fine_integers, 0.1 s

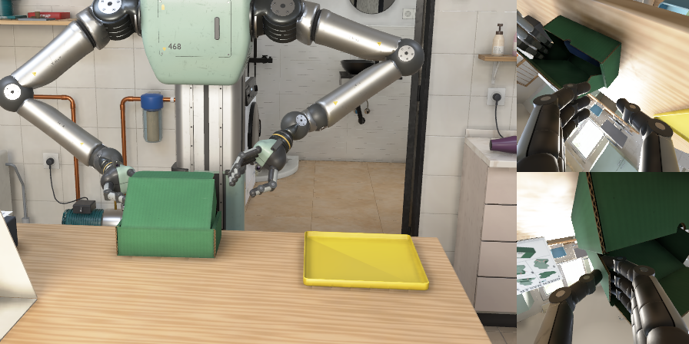R 448 -114 112, 88 45 -15, -44 89 13, 0, tips 0 -9 144, 23 6 145, 0 7 146, -23 9 147. L 381 163 136, 71 -50 -50, 15 80 -58, 38, tips 0 29 145, 23 -27 147, 0 -27 147, -23 -27 147. Base. Camera 2025 313 595, -97 -7 -25, -7 100 1
44804,-11384,11160,-3034,17196,4439,0,0,-915,14428,2303,573,14486,0,699,14630,-2303,899,14688,38091,16296,13609,-1410,22007,-7919,3836,0,2929,14461,2303,-2690,14679,0,-2677,14672,-2303,-2656,14651,0,0,0

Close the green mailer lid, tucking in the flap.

44794,-11409,10916,-3118,17236,4417,0,0,-298,14222,2303,-401,13991,0,-279,14150,-2303,123,14380,38369,16540,14082,-2530,22989,-8672,3850,0,2893,14455,2303,-2747,14689,0,-2688,14666,-2303,-2755,14637,-10,7,-2
